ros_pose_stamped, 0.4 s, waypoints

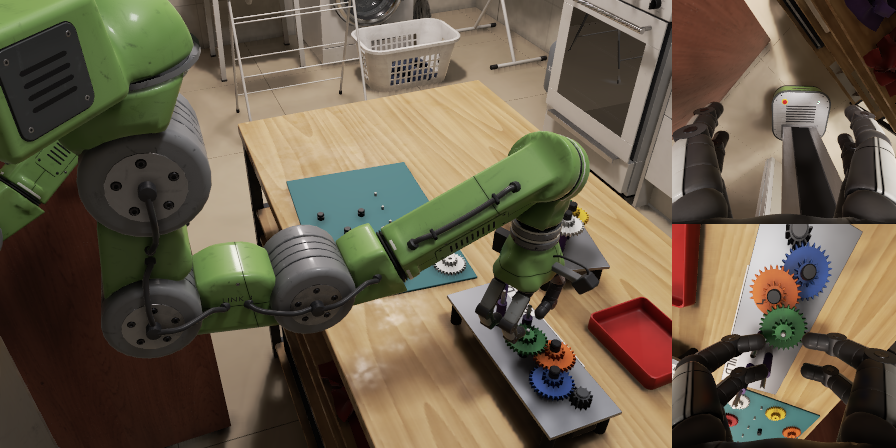R 375 -520 108, 0 0 -100, -94 35 0, 34, tips 18 -25 130, 18 25 131, -18 25 131, -18 -25 131. L 363 138 106, 0 0 -100, 0 -100 0, 126, tips 18 74 147, 18 -74 147, -18 -74 147, -18 74 147. Base. Camera -285 -589 762, 70 37 -61, 44 -90 -4
right_pose: {position: {x: 0.3751, y: -0.5197, z: 0.1081}, orientation: {x: 0.570, y: -0.821, z: -0.001, w: 0.002}}
right_gripper: {position: 0.0343}
right_thumb: {thumb_x: 0.0184, thumb_y: -0.0249, thumb_z: 0.1304}
right_index: {index_x: 0.0184, index_y: 0.0254, index_z: 0.1306}
right_middle: {middle_x: -0.0184, middle_y: 0.0254, middle_z: 0.1306}
right_ring: {ring_x: -0.0184, ring_y: -0.0252, ring_z: 0.1307}
left_pose: {position: {x: 0.3625, y: 0.1381, z: 0.1059}, orientation: {x: -1.000, y: 0.000, z: 0.001, w: 0.000}}
left_gripper: {position: 0.1261}
left_thumb: {thumb_x: 0.0184, thumb_y: 0.0740, thumb_z: 0.1466}
left_index: {index_x: 0.0184, index_y: -0.0741, index_z: 0.1465}
left_middle: {middle_x: -0.0184, middle_y: -0.0741, middle_z: 0.1465}
left_ring: {ring_x: -0.0184, ring_y: 0.0741, ring_z: 0.1465}
base: {forward: 0.0000, left: 0.0000, turn_left: 0.000}

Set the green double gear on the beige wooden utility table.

right_pose: {position: {x: 0.3763, y: -0.5195, z: 0.0833}, orientation: {x: 0.550, y: -0.835, z: 0.000, w: 0.001}}
right_gripper: {position: 0.0284}
right_thumb: {thumb_x: 0.0184, thumb_y: -0.0209, thumb_z: 0.1304}
right_index: {index_x: 0.0184, index_y: 0.0214, index_z: 0.1306}
right_middle: {middle_x: -0.0184, middle_y: 0.0214, middle_z: 0.1306}
right_ring: {ring_x: -0.0184, ring_y: -0.0212, ring_z: 0.1306}
left_pose: {position: {x: 0.3626, y: 0.1378, z: 0.1059}, orientation: {x: -1.000, y: 0.000, z: 0.000, w: 0.000}}
